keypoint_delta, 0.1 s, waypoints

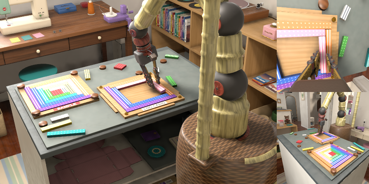R 47 863 1593, 24 97 6, 85 -24 47, 24. Base. Camera 920, -2 50 87, 100 3 0

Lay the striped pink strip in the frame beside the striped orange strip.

R500507498503499509492502503 B500500500
